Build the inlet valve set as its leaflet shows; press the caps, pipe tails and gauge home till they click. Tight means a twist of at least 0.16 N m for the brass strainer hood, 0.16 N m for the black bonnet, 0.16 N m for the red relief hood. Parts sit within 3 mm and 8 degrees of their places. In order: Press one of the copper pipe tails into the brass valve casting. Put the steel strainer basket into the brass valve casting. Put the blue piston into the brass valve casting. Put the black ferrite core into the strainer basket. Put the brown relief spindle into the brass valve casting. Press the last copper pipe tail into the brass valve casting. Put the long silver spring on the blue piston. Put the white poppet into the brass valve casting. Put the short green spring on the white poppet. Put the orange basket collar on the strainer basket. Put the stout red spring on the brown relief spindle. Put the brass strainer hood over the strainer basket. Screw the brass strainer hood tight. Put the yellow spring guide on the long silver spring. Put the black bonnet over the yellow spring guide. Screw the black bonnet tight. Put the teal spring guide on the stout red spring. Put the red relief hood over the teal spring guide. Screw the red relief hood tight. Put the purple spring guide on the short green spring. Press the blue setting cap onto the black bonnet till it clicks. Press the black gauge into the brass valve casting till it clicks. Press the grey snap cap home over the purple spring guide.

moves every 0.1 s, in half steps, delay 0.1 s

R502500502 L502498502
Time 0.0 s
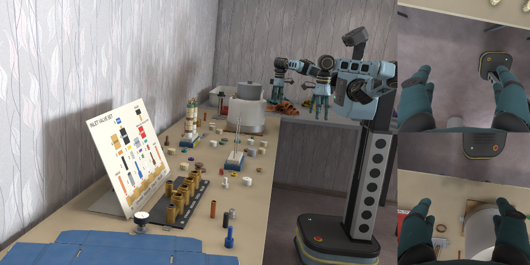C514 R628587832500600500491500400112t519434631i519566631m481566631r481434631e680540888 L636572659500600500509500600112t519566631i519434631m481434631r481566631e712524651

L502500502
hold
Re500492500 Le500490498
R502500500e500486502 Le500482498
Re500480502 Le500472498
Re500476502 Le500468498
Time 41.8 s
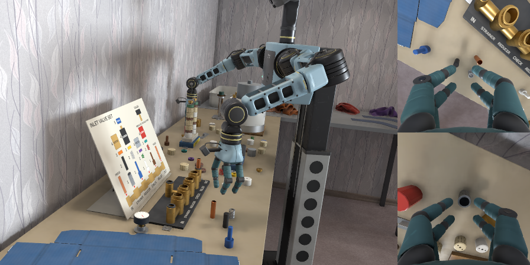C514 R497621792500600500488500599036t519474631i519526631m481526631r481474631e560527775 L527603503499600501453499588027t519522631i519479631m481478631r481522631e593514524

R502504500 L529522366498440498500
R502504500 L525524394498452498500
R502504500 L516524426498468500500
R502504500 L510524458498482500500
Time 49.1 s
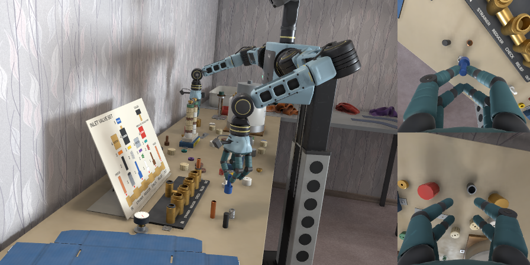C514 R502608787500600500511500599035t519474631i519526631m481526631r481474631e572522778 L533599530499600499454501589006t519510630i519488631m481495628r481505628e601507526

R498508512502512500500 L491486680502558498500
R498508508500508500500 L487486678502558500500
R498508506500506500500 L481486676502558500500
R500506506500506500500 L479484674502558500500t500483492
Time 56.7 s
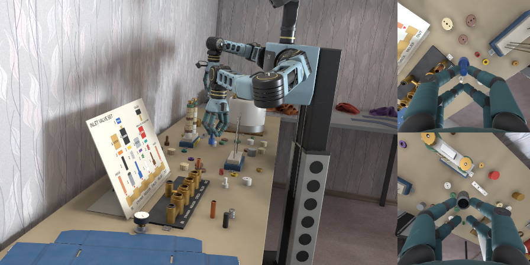C514 R521560725499600501459499591020t519481631i519517631m481512630r481488630e574517779 L521587604500600500584500554006t518511631i519489631m481494628r481505629e554534534

R499472330498452498500i500496499r500498501e334464445 Lt501489495i499519491
R485508332498454498500i500497499m500502501r500498501 Li499519491
R471540338498454498500i500497499 Li499519491
R463568346498456498500t500505498i500492497m500496499r500504498 Li499519490
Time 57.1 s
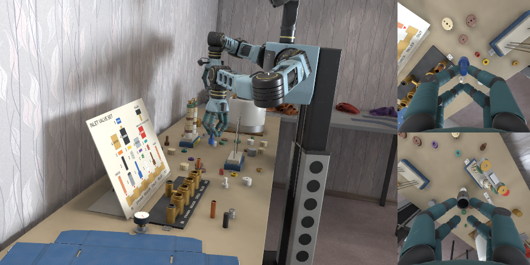C514 R519559699500600502438499579020t519481631i519517631m481514630r481486630e548513769 L521587603500600500584500554006t519511630i519489631m481494628r481505629e554534534

R457588354498458500500t500506498i500490497m500494498r500506498 Lt500488495i499520490m500513493r500487493
R453604364498462500500 Li499520490
R451616374496462500500t500506498i500489496m500496498e409540385 Li499521490
R449624382496464500500t500506499i500490497e427550392 Li499520490
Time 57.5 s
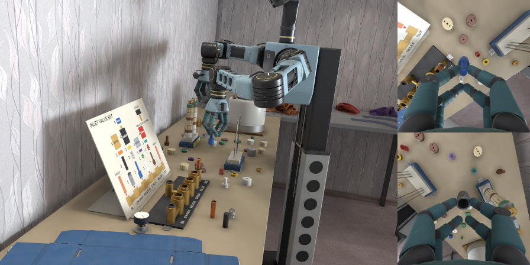C514 R511574678501600502423499564019t519482631i519517631m481509628r481491629e529517751 L521587603500600500584500554006t519511630i519489631m481494628r481505629e554534534

R449630392496466502500t500505499i500492497m500501500r500499500e441556392
R453630404498470502500t500504500i500493498m500503502r500498501
R460624418498474502500t500503499i500495498m500504502r500496501
R472600440498480504500t500502499m500504501r500496501
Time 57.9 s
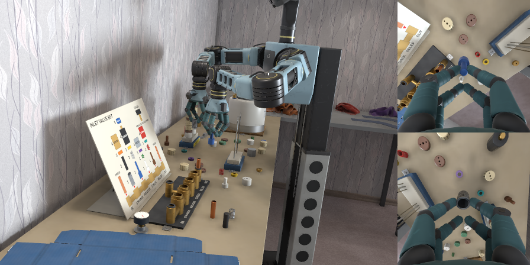C514 R503593662501600502413500550019t519481631i519517631m481510629r481490629e520526735 L521587603500600500584500554006t519511630i519489631m481494628r481505629e554533534

R484572464i500496499m500504501r500496501
R494542482i500497499
Rt500504499i500495498m500499500r500501500
Rt500507498i500489496m500494498r500506498
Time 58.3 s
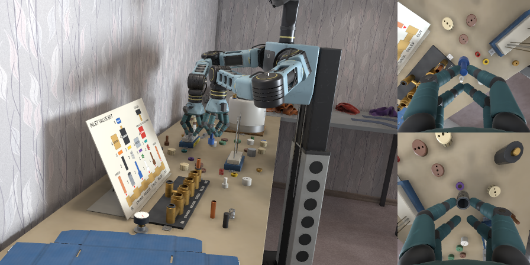C514 R501602658500600501411499546020t519481631i519517631m481513630r481487630e519530730 L521587603500600500584500554006t519511630i519489631m481494628r481505629e554533534

Rt500509498i500486495m500491497r500509497
Ri500487495r500507497
Rt500506498i500489496m500498499r500502499
Rt500505499i500492498m500502501r500498501
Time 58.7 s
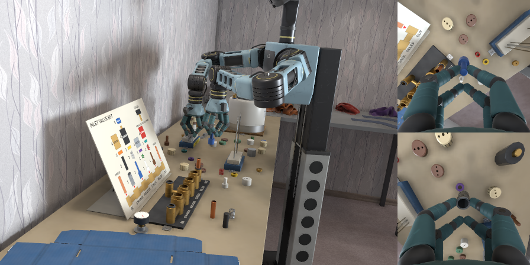C514 R501603657499600501411499545019t519482631i519517631m481508628r481492628e519530730 L521587603500600500584500554006t519511630i519489631m481494628r481505629e554533534

Rt500504499i500494498m500504502r500496502
Rt500503499i500495499m500505502r500495502 L502498504
R502500504
Rt500502499i500496499m500504501r500496501
hold
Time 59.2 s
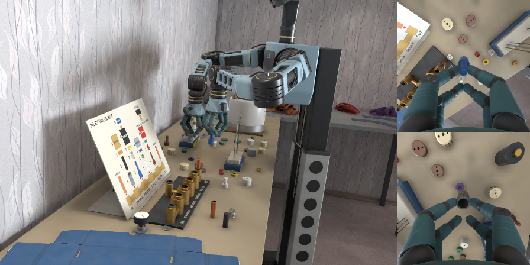C514 R501603658499600501411499545020t519482631i519517631m481512630r481488630e519530730 L521587604500600500584500554006t519511630i519489631m481494628r481505629e554534534

Ri500496499
Rt500502500r500498501
Rt500503499i500494498m500499500r500501500
Rt500504499i500493498m500498499r500502499 L502500502
Ri500494498r500502499 B500502501
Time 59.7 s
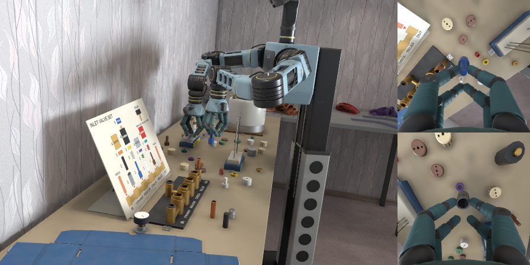C514 R501603658499600501411499545020t519481631i519517631m481513630r481486630e519530730 L521587604500600500584500554006t519511630i519489631m481494628r481505629e554534534

Rt500503499i500495498m500501500r500501500 B502508503
Rr500499501 B504517506
B505526510
Rm500500501 B506535513
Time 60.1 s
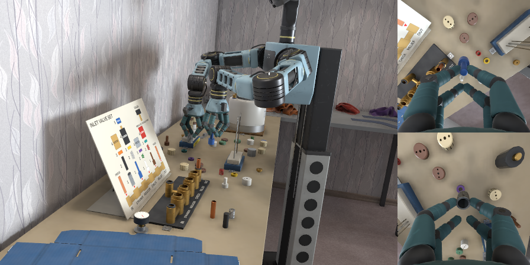C514 R500603653499600500410499544020t519481631i519517631m481513630r481487630e517530722 L521587599500600499584500555006t519511630i519489631m481494628r481505629e554534527

Ri500494498m500499500r500501499 B508542516
R502498496t500504499 B509549518
Rt500503499 B510554521
B511558522
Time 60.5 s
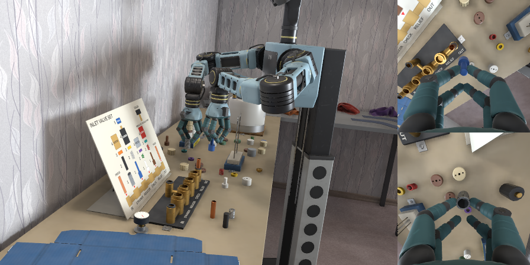C514 R497603628499600500408499540019t519481631i519517631m481513630r481488630e510530697 L521587575500600500581500559006t519511630i519489631m481494628r481505629e558534505

B512561523
Rt500504499i500493498m500498499r500501500 B512563524
Rt500505499i500492498m500497499r500502500 B511563524
Ri500491497r500503499 B511562524
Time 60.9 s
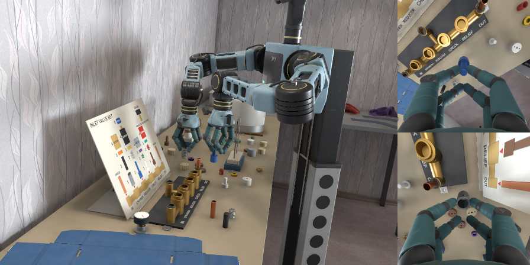C514 R495603594499600501406499533019t519481631i519517631m481512630r481488629e503530663 L522587543500600500577500564006t519511630i519489631m481494628r481505629e565534475

B511560523
Rt500504499i500493498m500501500r500499500 B511556521
Rt500503499i500495499r500498501 B510551519
Ri500496499m500503501r500497501 B509545517
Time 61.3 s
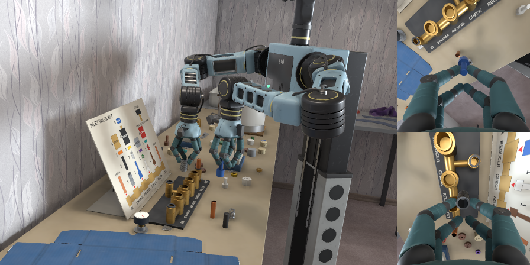C514 R495603561499600501404499527019t519481631i519517631m481510629r481490629e499530633 L526587512500600500572500569006t519511630i519489631m481494628r481505629e572534448

Rt500502499i500496499m500503501r500497501 B507539515
Ri500496499r500497501 B506531512
Rt500502500m500502501 B504522509
Rt500504499i500494498m500499500r500501500 B502513505
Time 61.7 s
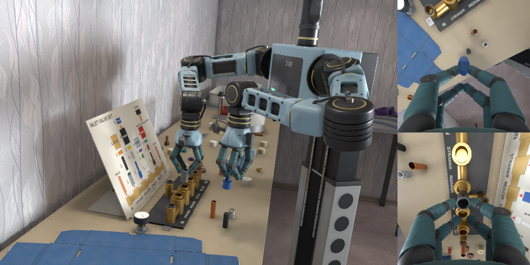C514 R497603541499600501403499523020t519481631i519517631m481513630r481487630e497530615 L530587493500600500569500572006t519511630i519489631m481494628r481505629e577534434

Rt500506499i500491497m500496499r500504499 Lt499488495i501520489
Rt500505499i500493498m500497499r500503499 Li501520489
Rt500504499i500494498m500499499r500501499 Li501520489
Rt500503499i500495498m500501500r500499500 Li501520490
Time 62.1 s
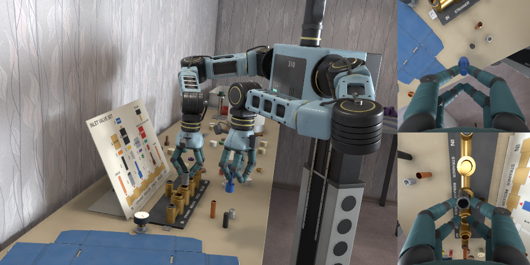C514 R497603539499600500403499522019t519482631i519517631m481511629r481489629e497530614 L530587492500600500569500573006t518511630i519489630m481494628r481505629e578534432

Rm500502501r500497501 Li501521490
Rt500502499i500496499m500503501 Li501521490r500486493
Li501521490
Li501521489r500487493
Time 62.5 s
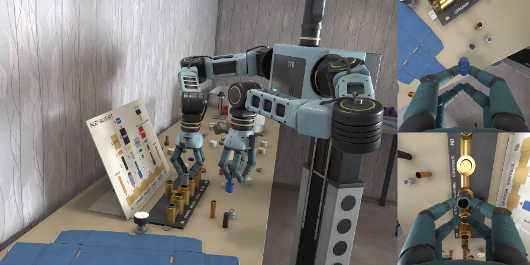C514 R497603539499600501403499522020t519481631i519517631m481513630r481487630e497530613 L530587491500600500569500573006t518511630i519489631m481494628r481505629e578534432

Li501520489
Rt500503500i500494499m500499500r500501500 Li501520489
Rt500504499i500493498m500498499r500502499 Lt500489495i501520490
Ri500494498
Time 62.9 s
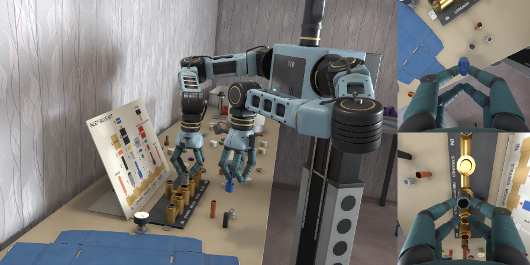C514 R497603539499600500403499522020t519481631i519517631m481514630r481487630e497530613 L530587492500600500569500573006t518511631i519489630m481494628r481505629e578534432

Rt500503499i500495498m500499500r500500499
Ri500496498m500501500r500499500 Lt500488495i501521490
R500496496i500496499r500498501 Lt500487494i501521489m500514492r500486492
R494492480t500502500m500502501
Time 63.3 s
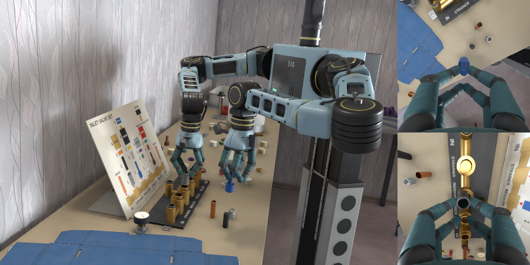C514 R497603539499600500403499522020t519481631i519517631m481513630r481487629e497530613 L530587491500600500569500573006t518511630i519489631m481494628r481505629e578534432

R486486458498500500500m500501501
R480482438 Li501522488m500515492
R478484428 Lt500487494i501522488r500485491
R480496438498502500500i500497499 Li501523488
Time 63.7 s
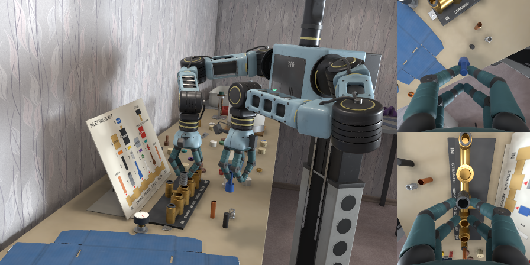C514 R495601532500600500403500523020t519481632i519517631m481514631r481486630e498530606 L530587492500600500569500573006t518511630i519489630m481494628r481505629e578534432

R486506454r500499500 Li501523488
R492514476m500501500
R498516490498500502500
hold
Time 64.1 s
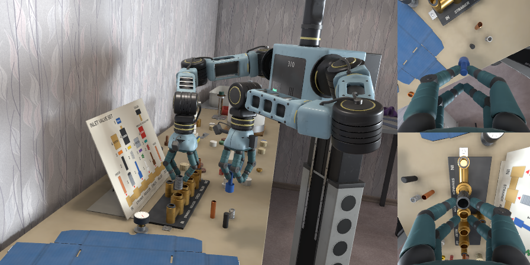C514 R492602525500600500403500523020t519481632i519517631m481514631r481486630e498531600 L530587491500600500569500573006t518511630i519489630m481494628r481505628e578534432

hold
hold
hold
R502500502498500500500
hold
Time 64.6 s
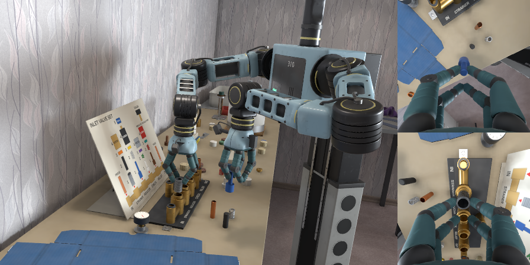C514 R492603524499600499403499523020t519481632i519517631m481515631r481485630e499532600 L530587491500600500569500573006t518511630i519489630m481494628r481505628e578534432

hold
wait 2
R500500502
R500504504
R500506504500500498500
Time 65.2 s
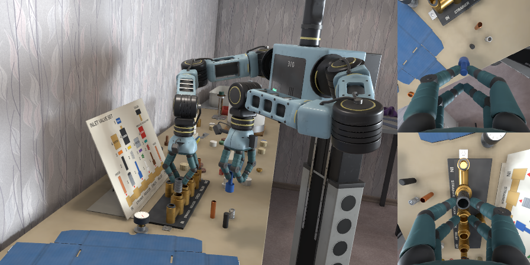C514 R492603524499600499403500523020t519481632i519517631m481515631r481485630e499532600 L530587491500600500569500573006t518511630i519489630m481494628r481505628e578534432

R500508506498500496500
R500510506
R500510504
R500508504
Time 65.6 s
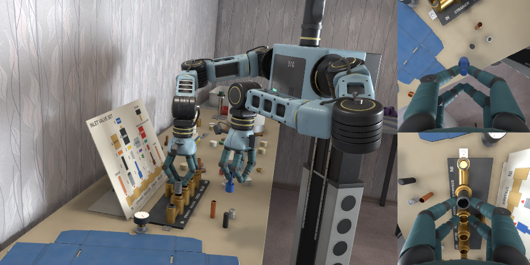C514 R492605525501600498403501523020t519481632i519517631m481515631r481485630e499533601 L530587491500600500569500573006t518511630i519489630m481494628r481505628e578534432

R502508502
R502508502
R502510502
R502512502
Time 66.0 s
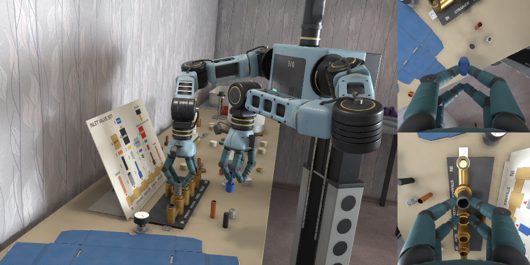C514 R492606525501600498403502523020t519481632i519517631m481515631r481485630e499534600 L530587491500600500569500573006t518511630i519489630m481494628r481505628e578534432

R502514502
R502514502
R502516502
R502514504
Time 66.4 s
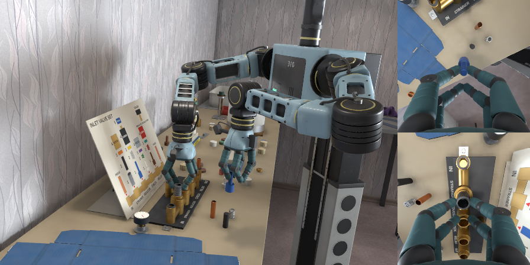C514 R492609525501600498403502523020t519481632i519517631m481515631r481485630e499535600 L530587491500600500569500573006t518511630i519489630m481494628r481505628e578534432

R502514504
R500512502
R500510502
hold
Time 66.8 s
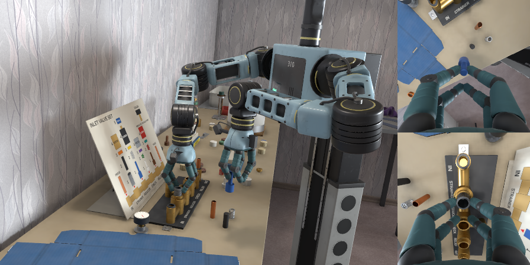C514 R492611525501600498403502523020t519481632i519517631m481515631r481485630e499536600 L530587491500600500569500573006t518511630i519489630m481494628r481505628e578534432

hold
R502502502
hold
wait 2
Rt500501499i500498499
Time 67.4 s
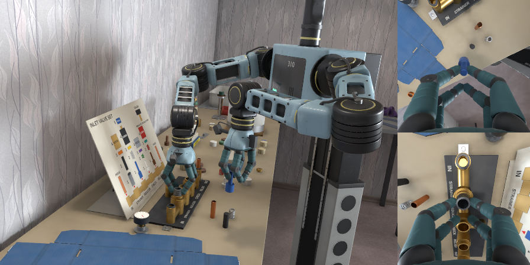C514 R492612525501600498403502523021t519481632i519518631m481515631r481485630e500536600 L530587491500600500569500573006t518511630i519489630m481494628r481505628e578534432

Rt500501500i500499500
Rt500498500i500502500m500502500r500498500
R502494502t500496500i500504500m500504500r500496500
R502474504t500493500i500507500m500508500r500492500
R504452512500502500500t500493500i500508500m500509501r500491501 L500500504
R512436544500508500500t500496500i500505500 L490502518
R520432582502514500500m500505500r500495500 L478504534
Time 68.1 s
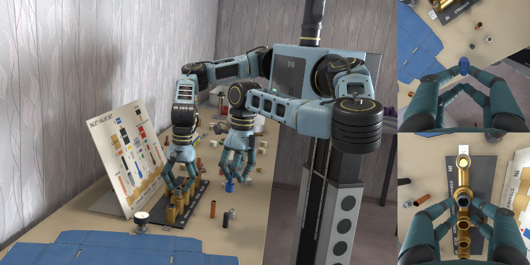C514 R492607526501600498403501524034t519474632i519525631m481522631r481478631e499533602 L530587491500600500569500573006t518511630i519489630m481494628r481505628e578534433

R527436618502520500500r500497500 L464508554
R531444638502524500500 L456510568
R535450648502526500500 L448512578
R539454650504526498500 L440514586
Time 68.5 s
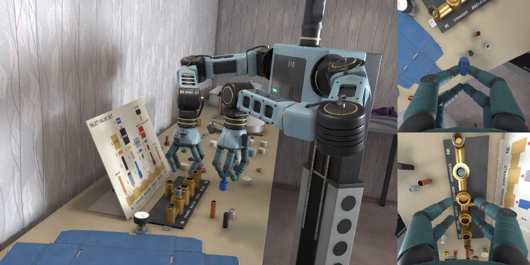C514 R496598542500600498406501534036t519473632i519526631m481526631r481474631e498528622 L524589499500600500569500573006t518511630i519489630m481494628r481505628e567538438

R539456650504526498500t500501499 L435516592502500502500
R539460648504526498500 L433518594
R537464638504526500500 L433518594
R533468622504522500500 L433518594
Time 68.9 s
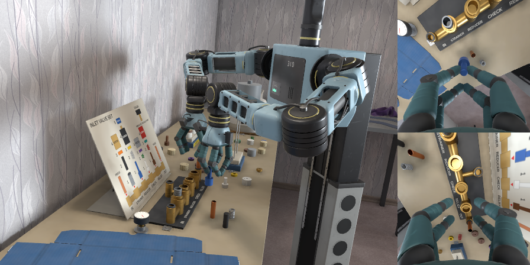C514 R501591565500600499411500546035t519474631i519526631m481526631r481474631e506524644 L514592513500600500569499573006t518511630i519489630m481494628r481505628e552542450

R525476592504518500500 L435520592502500502500
R520484564 L440522586
R512490534502506498500 L450524570
L460522554
